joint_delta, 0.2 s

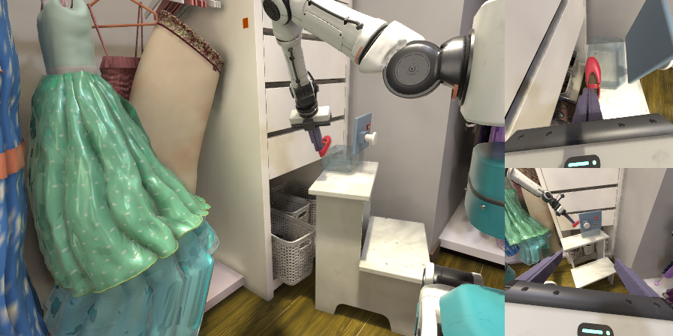R joints 29 48 -18 128 -84 63 -11, 410 -61 732, 23 89 -39, 91 -34 -22, 128. L joints -5 126 -36 105 -28 15 -26, 448 550 609, 57 -2 -82, 11 -99 10, 1. Torso joints 25. Camera -553 204 844, 81 52 -28, 52 -85 -5

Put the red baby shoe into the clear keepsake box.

R500500500499501500499500 L372536645435498558534499
